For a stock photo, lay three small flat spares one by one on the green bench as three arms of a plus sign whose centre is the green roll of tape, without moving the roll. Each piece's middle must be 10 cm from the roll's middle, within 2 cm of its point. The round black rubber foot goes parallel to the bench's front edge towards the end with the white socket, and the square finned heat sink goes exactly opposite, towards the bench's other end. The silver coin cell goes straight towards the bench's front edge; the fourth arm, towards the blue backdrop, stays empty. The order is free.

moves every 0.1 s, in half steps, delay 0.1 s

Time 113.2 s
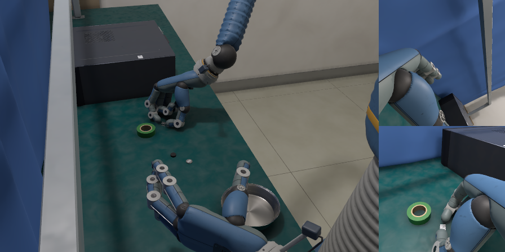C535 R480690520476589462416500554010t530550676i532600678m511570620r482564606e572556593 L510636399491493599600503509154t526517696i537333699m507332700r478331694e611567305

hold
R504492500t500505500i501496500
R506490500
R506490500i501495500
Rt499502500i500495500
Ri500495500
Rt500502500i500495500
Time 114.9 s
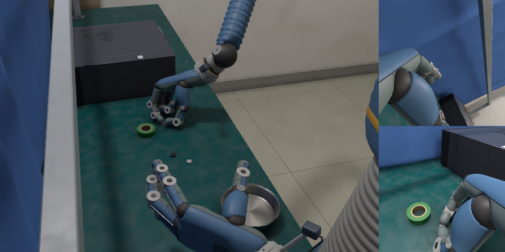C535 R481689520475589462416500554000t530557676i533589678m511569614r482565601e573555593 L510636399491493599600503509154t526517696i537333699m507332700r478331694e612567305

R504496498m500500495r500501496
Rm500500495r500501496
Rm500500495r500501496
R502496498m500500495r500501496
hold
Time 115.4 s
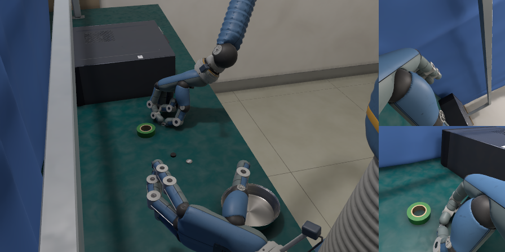C535 R481689520475589462416500554000t530557676i533589679m511569606r482566594e573555593 L510636399491493599600503509154t526517696i537333699m507332700r478331694e612567305

Rm500502498r500502498
hold
R502492500m500502499r499502499
R502486500
R498476502500502500500
R492466506500508500500
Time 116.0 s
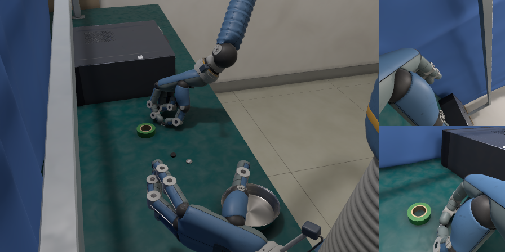C535 R481688520475589462416500554000t530557676i533589679m511572602r481569590e573555593 L510636399491493599600503509154t526517696i537333699m507332700r478331694e612567305

R478460512500514500500
R462458522500522500500
R446468532500526500500
R436480538500528500500
R434498540500528502500
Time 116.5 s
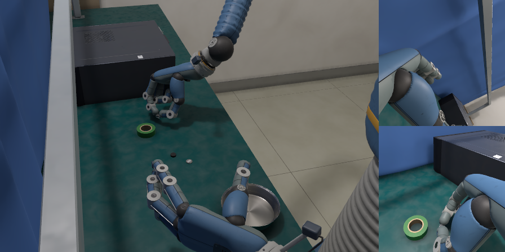C535 R475682524471589464422500563000t530557676i533589679m511572601r481569590e572551593 L510636399491493599600503509154t526517696i537333699m507332700r478331694e612567305

R436516538500528502500
R448528532500526502500e464532450
R464532522500522502500
R480528512502516502500
R494522506
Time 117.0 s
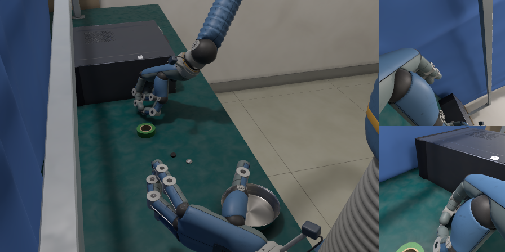C535 R462685532465589469435501576000t530557676i533590679m511572601r481569590e566554586 L509636399491493599600502510154t526517696i537333699m507332700r478331694e612567305

R498512502
R502508502
hold
hold
R502498498
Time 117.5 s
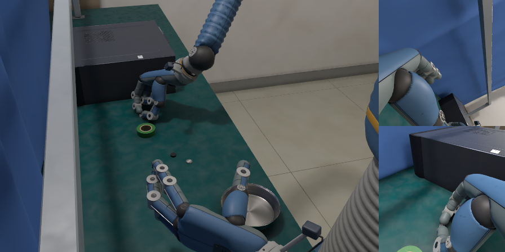C535 R461689533463589472438500579000t530557676i533590679m511572601r481569590e564557583 L510636399491493599600503509154t526517696i537333699m507332700r478331694e612567305

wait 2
R502496498t500503499i500497499
Rt500500501i500499500
R502494498t500498500i500502500
R504492498t500497500i500503500
R504486498t500495500i500505500
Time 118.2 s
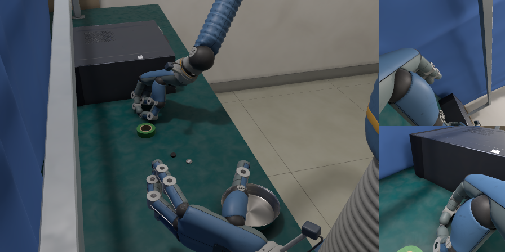C535 R461689533464589472438500579000t529556676i533590679m511572601r481569590e564557583 L510636399491493599600503509154t526517696i537333699m507332700r478331694e612567305

R506478496t500493500i499510500m500498507r500498506
R510468490500494500500t500495500m500497511r501496510
R518460478500488500500i499505500m500498512r501496511
R532456458500480500500m500500510r500499509
R546454438500474500500m500501507r500500506
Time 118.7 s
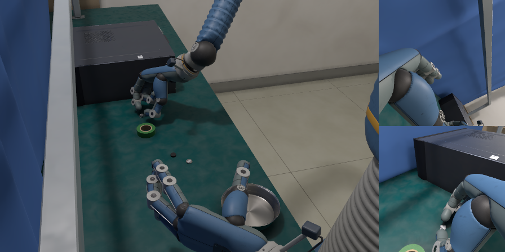C535 R462684530464589470435500576010t529549676i532601679m511569614r482564601e565554585 L510636399491493599600503509154t526517696i537333699m507332700r478331694e612567305

R562462414500470498500e504488506
R572468398500470498500r500500502
R578480388500470498500
R582488386500470498500m500500501
R582498384500470498500e480508472
